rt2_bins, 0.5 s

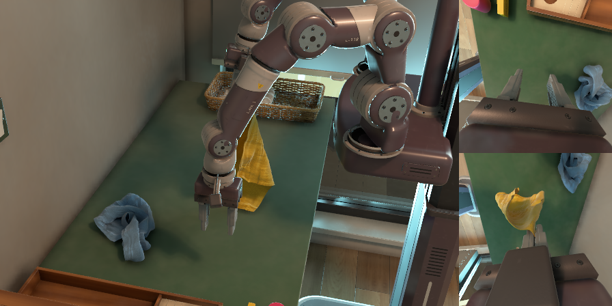R 407 27 1102, 18 11 -98, 95 24 20, 6. L 370 341 931, 0 0 -100, 100 -1 0, 51. Base. Camera 127 1312 1744, 19 -83 -53, -97 -24 2

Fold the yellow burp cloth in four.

0 135 109 159 135 119 113 247 128 128 128 128 128 128 116 128 128 128
